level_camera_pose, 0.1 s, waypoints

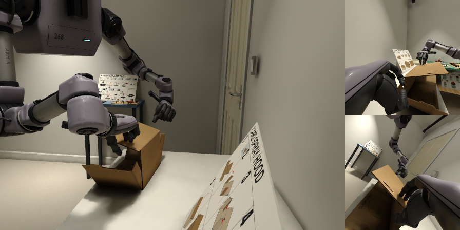R -140 236 703, 14 88 45, 30 -47 83, 41, tips 15 19 125, 23 76 126, 5 74 125, -11 40 66, -27 38 60. L -65 240 1028, -41 67 -61, -51 38 77, 2, tips 16 -34 109, 22 -58 110, 5 -44 74, -11 -40 66, -27 -37 59. Base. Camera 385, 1 20 98, 100 -3 0
R465559426514588545530453583041t500500500i500500500m500500500r500500500l500500500 L484560507459567439449538577002t500500500i500500500m500500500r500500500l500500500 B500500500

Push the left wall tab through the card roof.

R465559426514588545530453583040t500499500i500497500 L481574509452552430434531568001t500499499i500503499l500499500
